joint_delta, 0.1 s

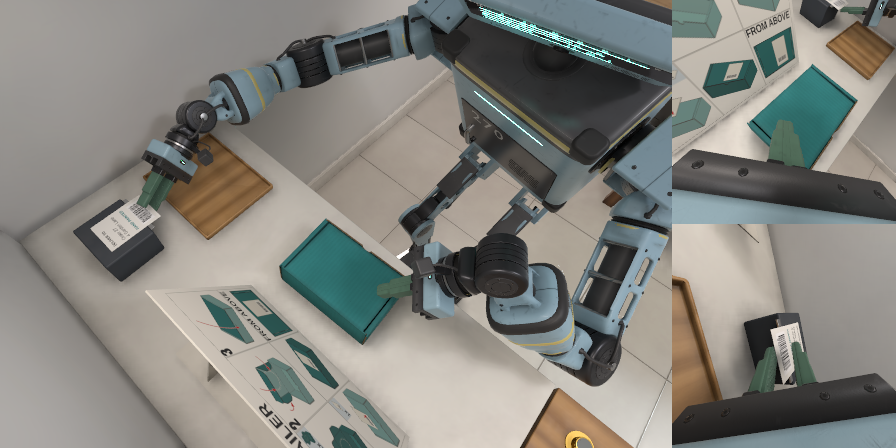R joints 90 39 -46 57 -84 31 -125, 799 -349 86, 84 42 -35, 36 7 93, 23. L joints 80 27 -32 118 -126 93 12, 550 102 149, 48 -47 -74, -70 -71 0, 0. Torso joints 347. Base. Camera 800 224 811, -34 -36 -87, -79 61 6

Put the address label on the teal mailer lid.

R500500500500500500501478 B500500500
